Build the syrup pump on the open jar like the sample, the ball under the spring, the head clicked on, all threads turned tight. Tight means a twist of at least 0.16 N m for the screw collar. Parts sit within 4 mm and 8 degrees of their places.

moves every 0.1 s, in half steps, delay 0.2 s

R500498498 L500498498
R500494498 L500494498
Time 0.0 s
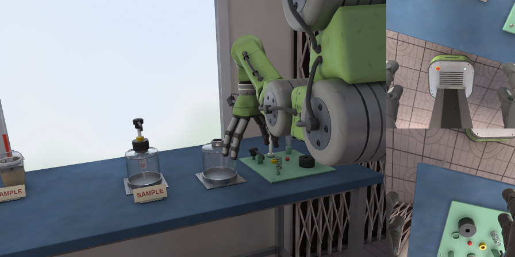C513 R628564487500600500414500448126t518426647i518574647m482574647r482426647e632529415 L538564453500600500586500552126t518574647i518426647m482426647r482574647e546524379

R500482498e500484500 L500482498e500484500
R500466496e500468500 L498468496e500470500
R500452496e500456500 L498452496e500456500
R498446496e500450502 L500446496e500450502
R498446498e500450502 L500448498e500450502
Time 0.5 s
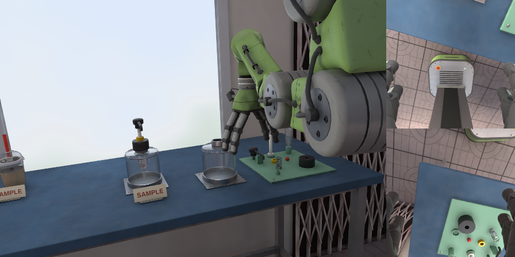C513 R628559487500600500414500448126t518426647i518574647m482574647r482426647e632526415 L538560453500600500586500552126t518574647i518426647m482426647r482574647e546520380

R500452498e500452502 L500454498e500454502
R500454498e500456502 L498456498e500454500
R500454498e500456500 L500454498e500454500
R500452498e500454500 L500452496e500454500
R500456498e500458500 L500456496e500458500
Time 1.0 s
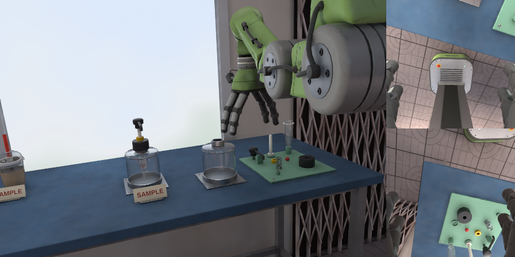C513 R628546487500600500414500448126t518426647i518574647m482574647r482426647e632513415 L538547453500600500586500552126t518574647i518426647m482426647r482574647e546508380

R500468496e498468500 L500470496e498466498
L500486498
hold
hold
L498498498
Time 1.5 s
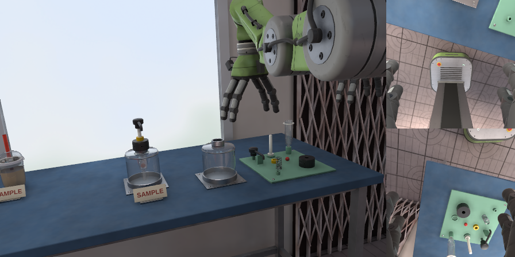C513 R628539487500600500414500448126t518426647i518574647m482574647r482426647e632504415 L539539453500600500586500552126t518574647i518426647m482426647r482574647e546498379

Re498498500 Le498500500
hold
hold
hold
B506503494
